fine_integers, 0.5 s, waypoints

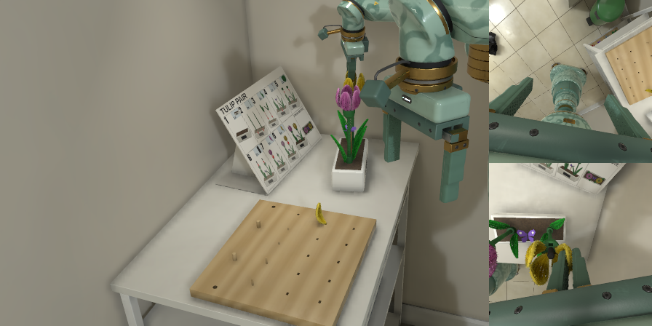R 74 -760 300, -7 -20 -98, -32 -93 21, 8. L 445 64 471, 0 0 -100, 0 -100 0, 110. Base. Camera 826 552 817, -25 -85 -47, -94 33 -10
7449,-76006,30006,28939,-4806,-473,769,44542,6386,47094,-31416,-20,16,11000,0,0,0

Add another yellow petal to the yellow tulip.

7510,-76075,28957,28935,-4799,-476,641,44547,6383,47091,-31417,-20,19,11000,-1,0,0
